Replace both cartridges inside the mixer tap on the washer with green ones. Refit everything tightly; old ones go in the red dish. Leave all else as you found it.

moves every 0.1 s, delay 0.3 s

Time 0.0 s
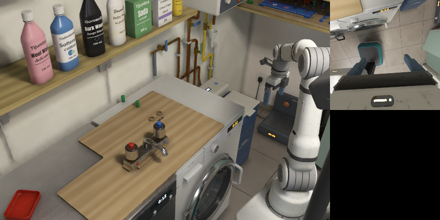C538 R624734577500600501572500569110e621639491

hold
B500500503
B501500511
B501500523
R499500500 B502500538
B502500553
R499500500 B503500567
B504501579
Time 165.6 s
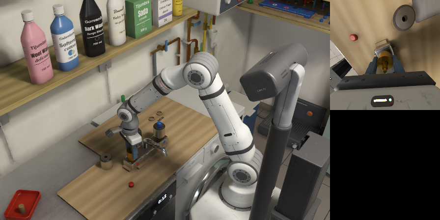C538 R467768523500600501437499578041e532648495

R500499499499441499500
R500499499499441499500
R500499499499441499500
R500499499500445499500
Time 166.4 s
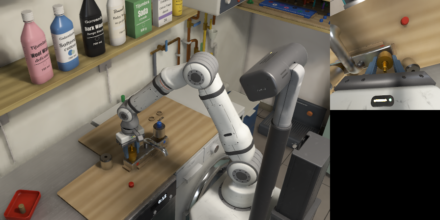C538 R467768523499600500426499432041e532648495

R500499500500500500510
R500499500500500500509
hold
hold
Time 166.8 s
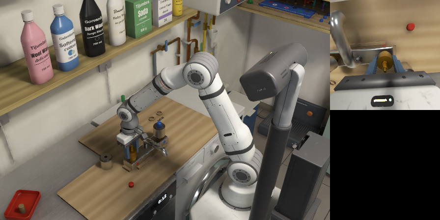C538 R467768522500600500436500423041e532649496

R501500499500504500500
R501500499500523500500
R500500500500544500500
R500500500500556499500
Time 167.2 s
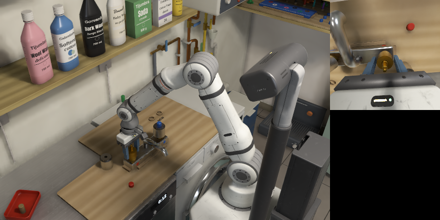C538 R467768523500600500436500423050e532648496

R500500500501559499500
R500500500501559500500
R500500500501559500500
R500500500500559500500
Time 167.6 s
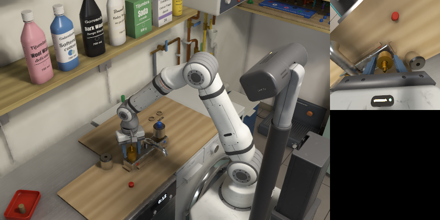C538 R467768522500600499404500473050e532649496

R500500500500559500500
R500500500500559500500
R501499500500559500500
R500500500501559500500
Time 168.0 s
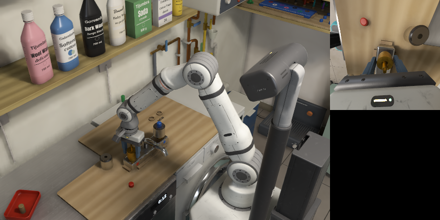C538 R467768522500600500415500552050e532649495

R500500500501559499500
R500500500500559500500
R500499500500559500500
R501499500500559500500
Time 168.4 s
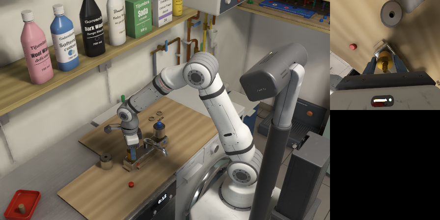C538 R467768522500600501481499598050e532648495

R500500500500559500500
R500500500501559500500
R500500500501559500500
R500500500500559500500
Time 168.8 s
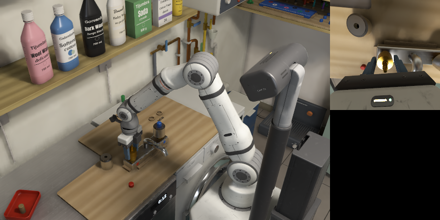C538 R467768522500600500559500581050e532649495

R500500500500559500500
R500500500500559500500
R500499499501555500500
R500500500500536500500
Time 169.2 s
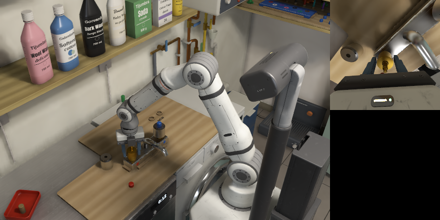C538 R467768522500600500599500512050e532649495

R500500500500515500500
hold
R500499500500500500460
R501499500500499500460
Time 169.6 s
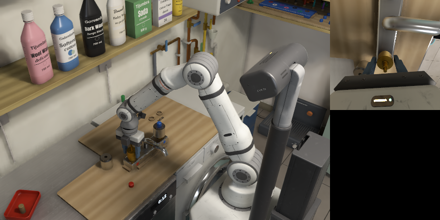C538 R467768522500600500587500451050e532649495

R500500500500500500460
R500500500500500500460
R500500500500496500490
R500500500500477500490
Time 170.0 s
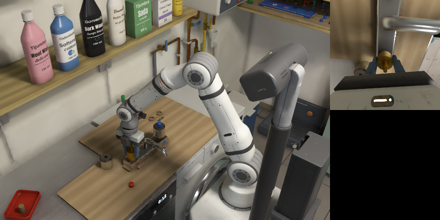C538 R467768522500600500587500451042e532649496

R500500500500456500490
R500500500499444500500
R500500500499441500500
R500500500499441500500
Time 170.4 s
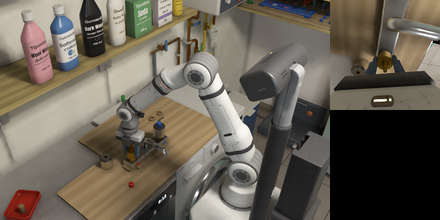C538 R467768522500600500595500469041e532649495

R500500500499441500500
R500500500499441500500
R500500500499441500500
R500500500499441499500
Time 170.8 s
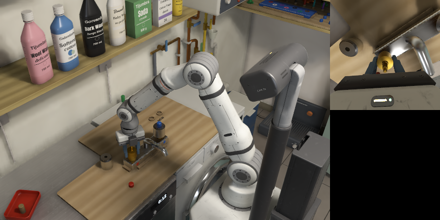C538 R467768522500600501588500548041e532648495

R500500500499441499500
R500500500499441499500
R500500500499441499500
R500500500499441499500
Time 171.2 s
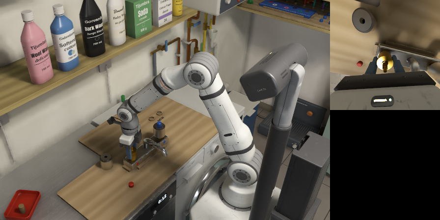C538 R467768522500600501524499597041e532648495

R500500500499441499500
R500500500499441499500
R500500500499441499500
R500500500499441499500
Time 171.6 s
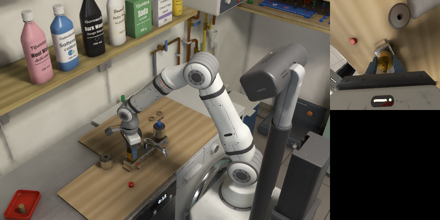C538 R467768522499600501445499584041e532648495

R500500500499441499500
R500500500499441499500
R500500500499441499500
R500500500499441499500
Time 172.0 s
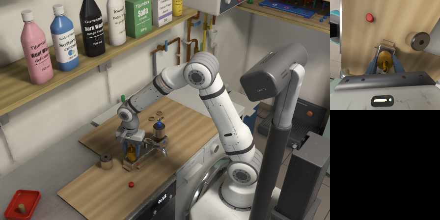C538 R467768522499600501401499517041e533648495

R500500500500445499500
R500500500500464499500
R500500500500485499500
R500500500500497499500
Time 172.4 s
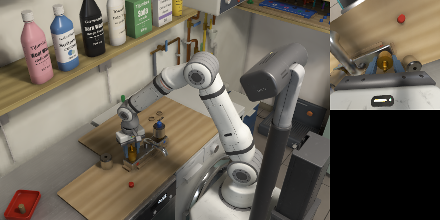C538 R467768522499600500420499439041e533648495

hold
hold
R500500500500500499510
R500500500500500499509
hold
